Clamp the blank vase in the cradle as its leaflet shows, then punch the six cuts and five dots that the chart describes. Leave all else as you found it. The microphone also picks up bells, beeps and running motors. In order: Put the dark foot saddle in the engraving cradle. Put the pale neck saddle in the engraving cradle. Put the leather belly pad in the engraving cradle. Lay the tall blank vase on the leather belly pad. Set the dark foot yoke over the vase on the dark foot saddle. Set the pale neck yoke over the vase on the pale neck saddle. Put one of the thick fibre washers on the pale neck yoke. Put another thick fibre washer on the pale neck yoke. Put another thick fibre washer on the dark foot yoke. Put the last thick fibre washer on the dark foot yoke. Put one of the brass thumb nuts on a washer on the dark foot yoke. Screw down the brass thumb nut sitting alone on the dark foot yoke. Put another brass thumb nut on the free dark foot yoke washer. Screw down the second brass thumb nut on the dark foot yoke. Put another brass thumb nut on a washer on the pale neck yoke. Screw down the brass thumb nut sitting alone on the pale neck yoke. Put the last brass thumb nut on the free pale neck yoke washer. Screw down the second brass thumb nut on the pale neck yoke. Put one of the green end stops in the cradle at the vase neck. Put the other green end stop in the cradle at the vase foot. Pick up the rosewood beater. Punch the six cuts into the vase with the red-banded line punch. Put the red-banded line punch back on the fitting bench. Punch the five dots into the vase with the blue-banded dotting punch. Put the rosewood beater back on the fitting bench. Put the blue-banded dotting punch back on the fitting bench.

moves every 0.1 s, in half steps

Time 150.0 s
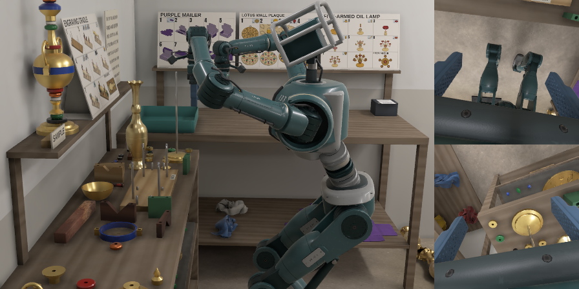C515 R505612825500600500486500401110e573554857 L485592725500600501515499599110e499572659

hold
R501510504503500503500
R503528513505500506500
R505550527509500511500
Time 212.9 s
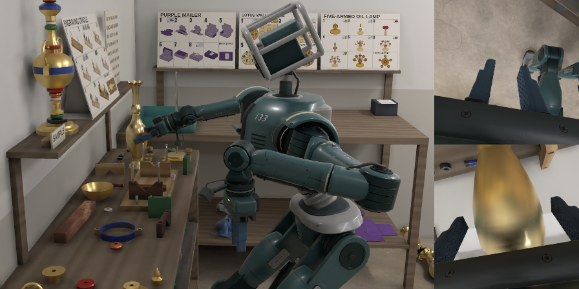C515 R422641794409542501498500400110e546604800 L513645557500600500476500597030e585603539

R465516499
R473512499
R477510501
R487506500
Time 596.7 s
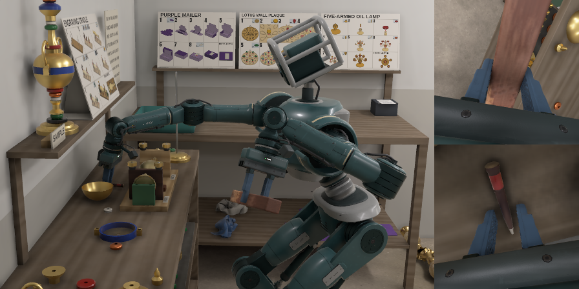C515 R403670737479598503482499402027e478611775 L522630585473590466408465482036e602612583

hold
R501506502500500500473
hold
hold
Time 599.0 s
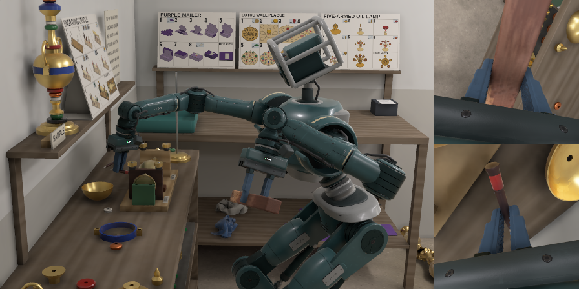C515 R415654731479598500438487423010e480601784 L522630585473590466408465482036e602612583

R529462496490536488500
R530462498488536489500
R528462499488536489500
R527462498488536489500
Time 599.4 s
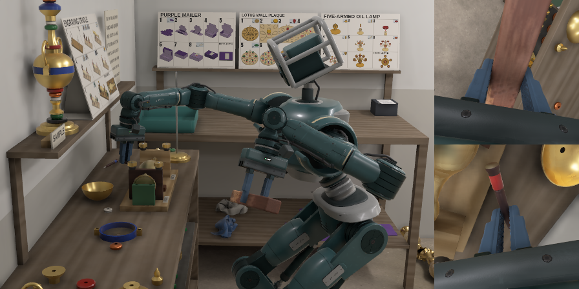C515 R421646731486599497419487443010e481598786 L522630585473590466408465482036e602612583

R527462495489536491500
R529460496488536492500
R527460498486536493500
R527462498486536493500
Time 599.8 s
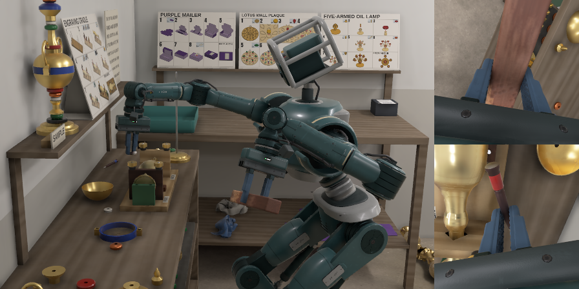C515 R427638730491599491406488467010e482595789 L522630585473590466408465482036e602612583

R526462496486536493500
R526462496486536496500
R526460496485536497500
R524460498485536497500
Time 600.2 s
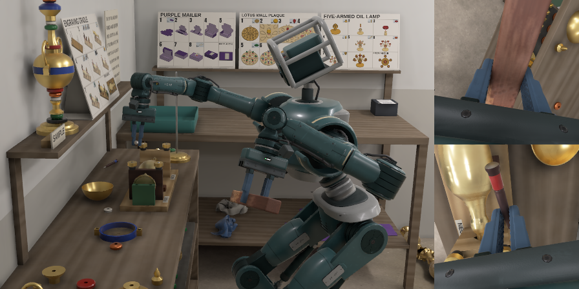C515 R432630729490598483401489494010e485592795 L522630585473590466408465482036e602612583

R523462496485536497500
R523464496486534499500
R514478498490522501500
R506492500
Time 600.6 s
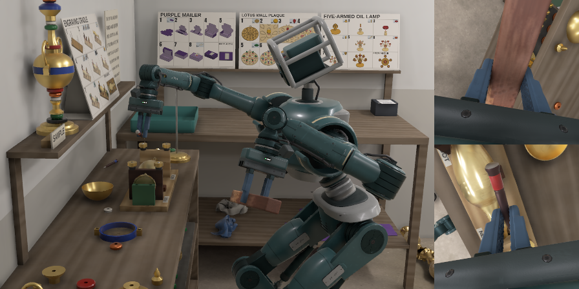C515 R437623729487596476402491517010e487590800 L522630585473590466408465482036e602612583

hold
hold
R513484497494514500500
R523470493489528502500
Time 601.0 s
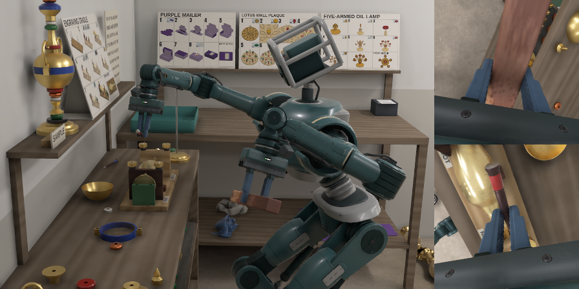C515 R437622729486596475403491521010e488590801 L522630585473590466408466482036e602612583

R530464492485536505500
R530474492486536502500e519486528
R532480488484536503500e518484524
R532484488485534505500
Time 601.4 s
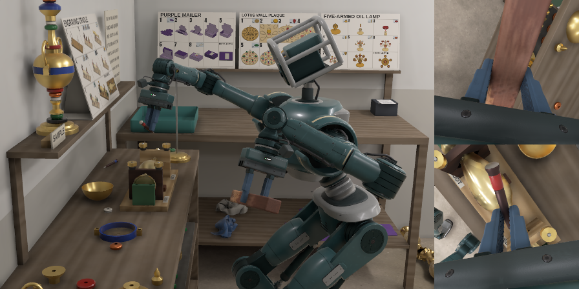C515 R444616727476592470412492546010e491587806 L522630585473590466408465482036e602612583

R529490488488532505500
R526492488490528503500
R521496490493520504500
R516498494494516505500
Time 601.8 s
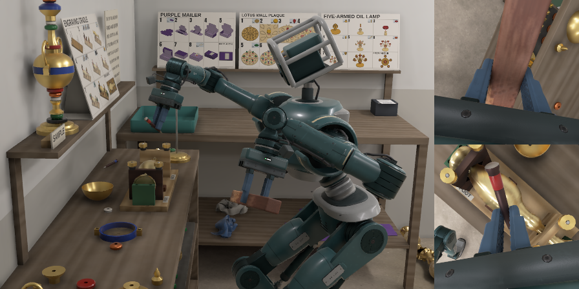C515 R449614724467589469423494563010e494586809 L522630585473590466408465482036e602612583

R516500494494516505500
R519502491494520505500
R522506489492528507500
R525510489489532509500
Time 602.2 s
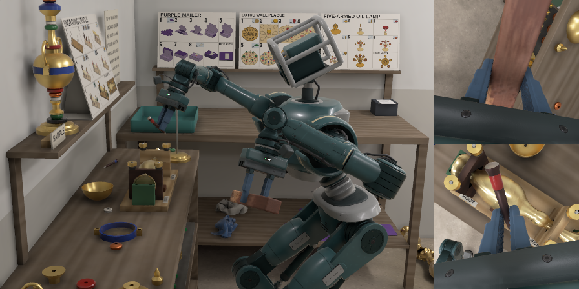C515 R453615723459586471434494575010e495585809 L522630585473590466408465482036e602612583

R522514492489536512500
R518518493491536511500
R512526495491536511500
R507532499492536512500e494490484
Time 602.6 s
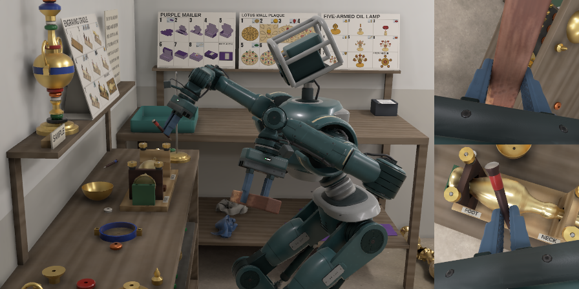C515 R457619721445580477455495589010e494583808 L522630585473590466408465482036e602612583

R504536502493536514500e492490478
R500538503493536514500
R497540505493536514500
R497542505493536514500
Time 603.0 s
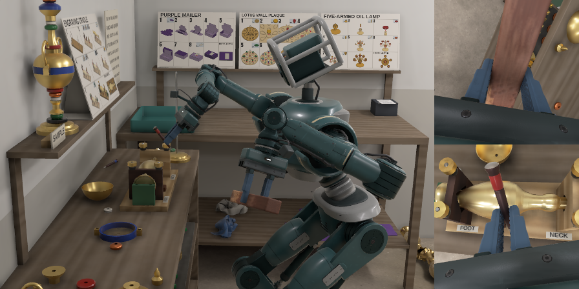C515 R457627722433574489480497598010e492582803 L522630585473590466408465482036e602612583

R498538504495532512500
R498530504496526511500
R500522503498518507500
R500514503498512504500
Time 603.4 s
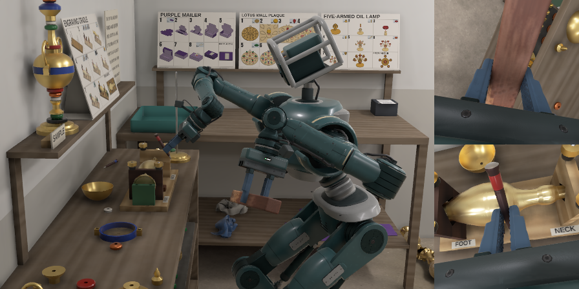C515 R456633722427568500499499600010e488584796 L522630585473590466408465482036e602612583

hold
R501502502498502501500
hold
R500500500
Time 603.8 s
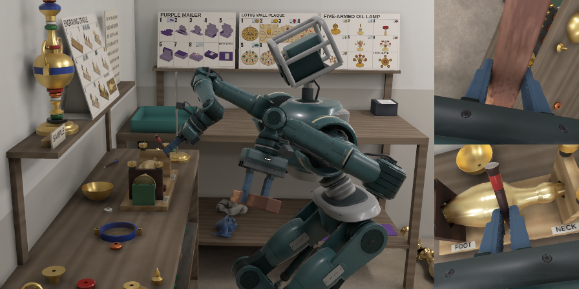C515 R457634723426567502502500600010e488584795 L522630585473590466408465482036e602612583

hold
hold
R496494495501500507500
R492488491502500514500
R487480485501500523500
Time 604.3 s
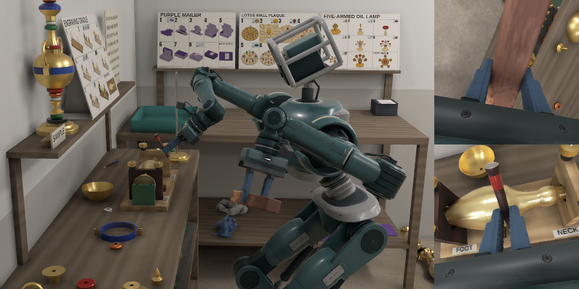C515 R456633722423564502502500600010e487583793 L522630585473590466408465482036e602612583

R483476480501500531500e495484467
R480472477502500536500
R482468476501500538500
R481468474501500538500
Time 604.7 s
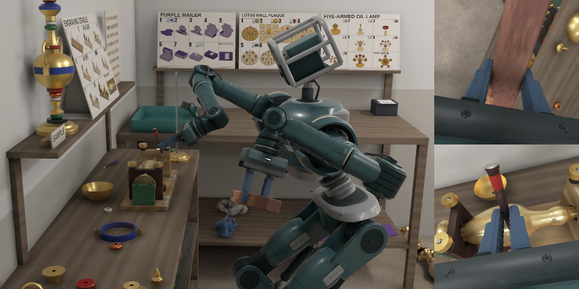C515 R452628717410543503502499600010e486581786 L522630585473590466408465482036e602612584

R479472476500500537500
R469488474501500528500
R462508474499500517500
R469524482501500507500
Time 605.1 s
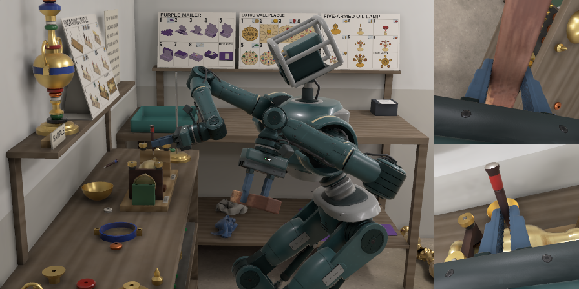C515 R446625712403524503503500600010e484582778 L522630585473590466408465482036e602612584

R482528492e493512485
R493524498e496506493
R500516500
R501512502
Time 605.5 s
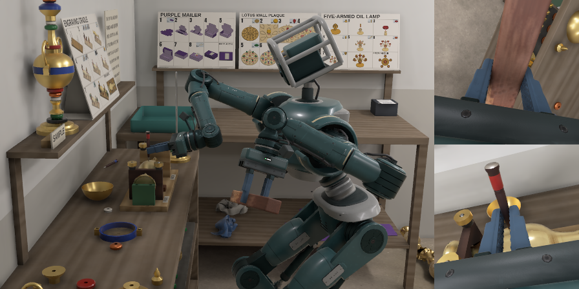C515 R443630711403523503503499600010e483584775 L522630585473590466408466482036e602612584

R500510500
R500506500
hold
hold
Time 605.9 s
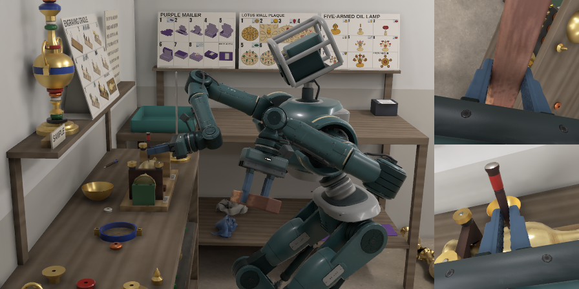C515 R443631711403523503503499600010e483585775 L522630585473590466408465482036e602612584

L500498500500494497500
L501498502502488493500
L501498504504480486500
L501498510507476483500
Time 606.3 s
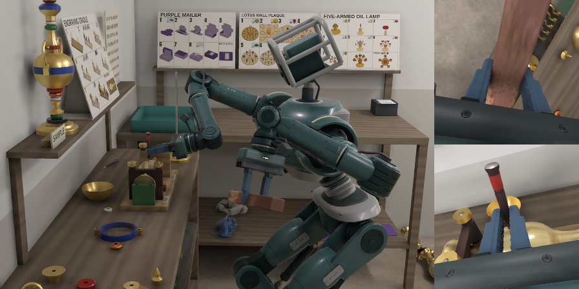C515 R443631711403523503503500600010e483585775 L522630586482592466408472472036e598611583

L492496518510476487500
L484492524512478490500
L479490531512478490500e452468499
L474488538514476488500e452452502
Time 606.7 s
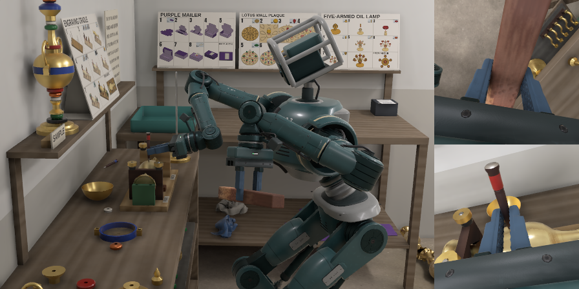C515 R443631711403523503503499600010e483585775 L519629591496596473412483455036e587606581

L471482543516472488500e446444507
L468484549518470487500e443450510
L466484550519470486500e442452513
L466484550519470486500e446450517
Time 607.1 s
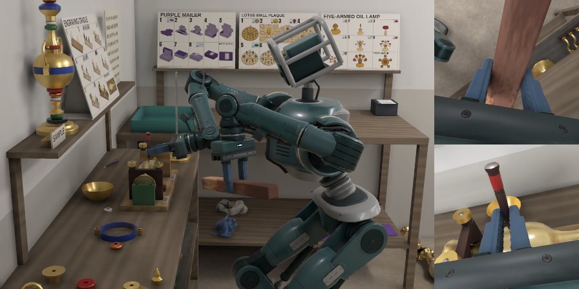C515 R443631711403523503503500600010e483585775 L512625601510599487424499435036e576595583

L466482550521468487500e453446522
L466482550519468489500e457452524
L464482550519470489500e456464522
L464484550518470487500e450474522
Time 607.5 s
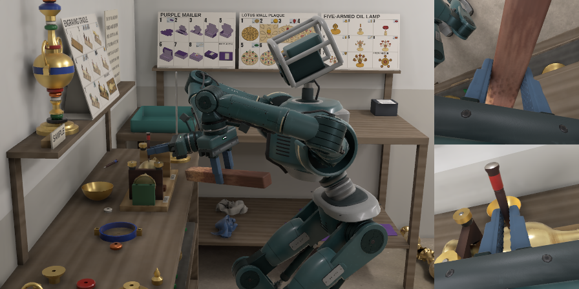C515 R443631711403523503503500600010e483585775 L505622612520598505441516421036e566586588

L464482550519470486500e452482521
L465482551521470487500e454486521
L463482553521470487500e460488521
L462482551518468487500
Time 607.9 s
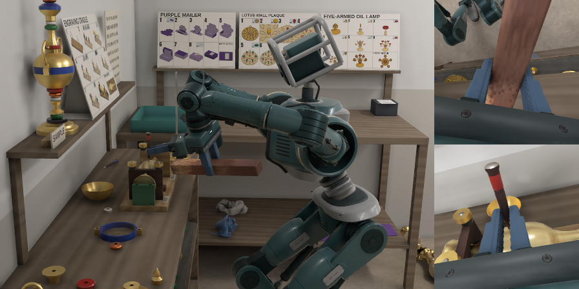C515 R443631711403523503503500600010e483585775 L498618622526594524462533413036e556582592

L462480551518468487500
L462480551519468489500
L462480551521470490500
L459480551522470492500
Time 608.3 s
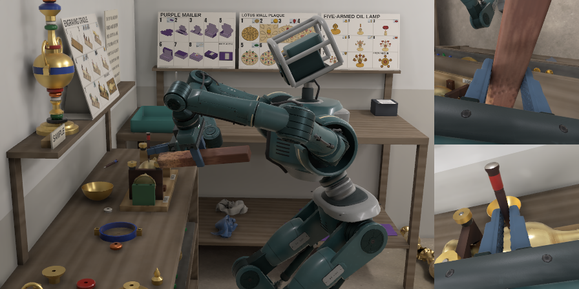C515 R443631711403523503503500600010e483585775 L490614633526587543485547413036e548582596

L456480553522468495500
L456480553521468497500
L455480555523468502500
L453480553522468505500
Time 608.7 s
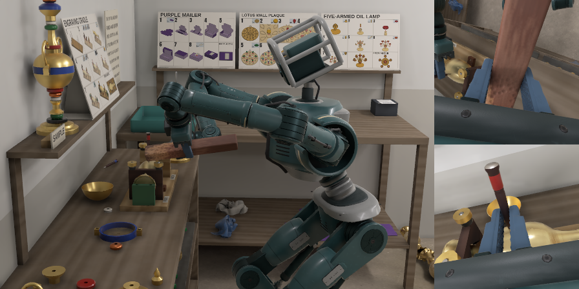C515 R443631711403523503503500600010e483585775 L480610644516578561505561421036e544583598

L455480549519470507500
L472486529512480505500
hold
hold
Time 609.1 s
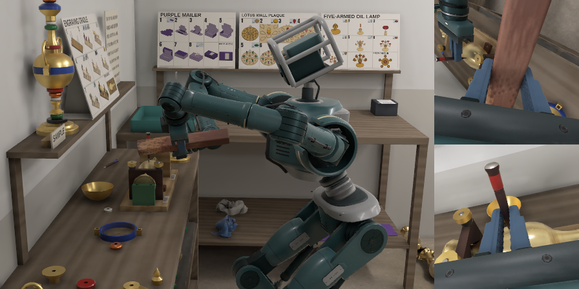C515 R443631711403523503503500600010e483585775 L476608649506573568513567427036e544583598

L500500500
hold
hold
L498500501
hold
L498500501
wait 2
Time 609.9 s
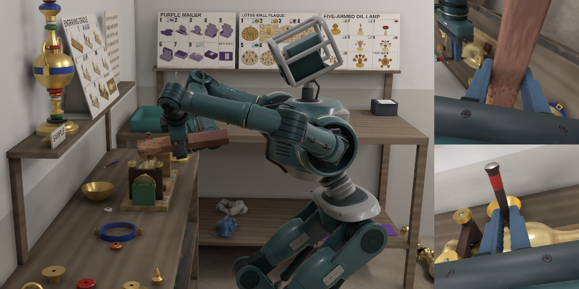C515 R443631711403523503503500600010e483585775 L475608650506574567513566426036e544583598

L483490520508486506500
L465482538516474513500
L455476546520468514500
L453478546520468514500
